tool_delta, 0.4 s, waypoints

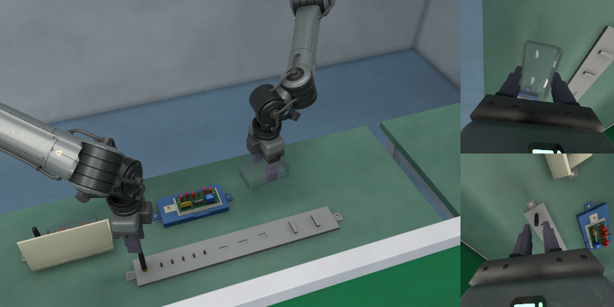R -210 849 598, 0 100 0, 1 0 100, 25. L 79 888 848, 0 100 0, 45 -1 -89, 59. Base. Camera 969, -1 70 71, 100 1 0

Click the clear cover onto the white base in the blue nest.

R495497514500499485500 L345478486500500515497 B500500500
